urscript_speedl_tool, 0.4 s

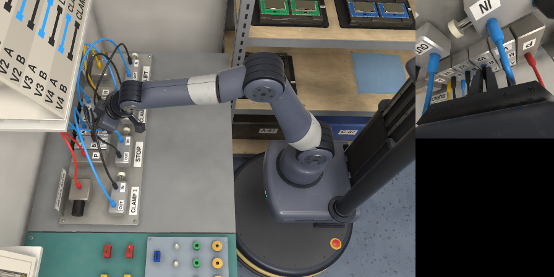R -292 1002 594, -59 80 11, -18 0 -98, 11. Base. Camera 1073, 3 88 48, 100 -4 0

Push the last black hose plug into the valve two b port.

speedl(in_tool([0.018, -0.001, 0.024, 0.00, 0.00, 0.00]), a=5)
rq_move(255)
set_base([0.000, 0.000, 0.000])
